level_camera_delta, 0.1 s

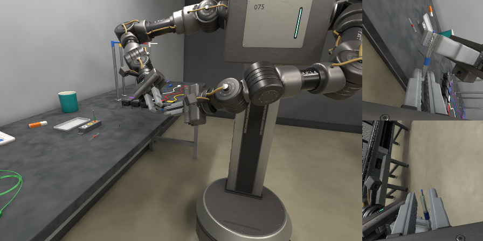R -74 167 566, 31 42 -86, -71 70 9, 18. L -36 194 592, -82 36 45, -1 -80 60, 6. Camera 1128, 1 35 94, 100 -2 0

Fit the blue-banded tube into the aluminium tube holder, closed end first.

R502503503520480497500 L500500500500500500494
